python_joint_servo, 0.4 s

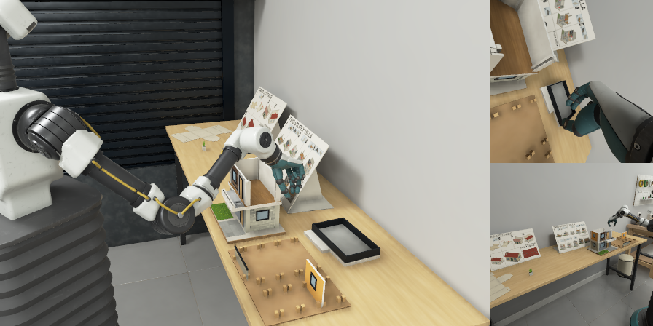R joints 30 32 90 14 -81 -9, 551 -489 215, 1 -35 -94, 100 -2 2, 26, tips 15 26 125, 24 67 125, 7 67 125, -10 40 66, -21 39 60. Torso joints 444. Base. Camera -457 -1064 788, 74 55 -38, 60 -80 0
arm.servo_j([0.526, 0.551, 1.572, 0.248, -1.414, -0.156])
arm.gripper.move(0.026)
arm.move_thumb(0.015, 0.026, 0.125)
arm.move_index(0.024, 0.067, 0.125)
arm.move_middle(0.007, 0.067, 0.125)
arm.move_ring(-0.010, 0.040, 0.066)
arm.move_little(-0.021, 0.039, 0.060)
torso.move(0.444)
base.move(0.000, 0.000, 0.000)

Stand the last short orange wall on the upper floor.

arm.servo_j([0.385, 0.644, 1.507, 0.138, -1.356, 0.059])
arm.gripper.move(0.027)
arm.move_little(-0.021, 0.039, 0.059)
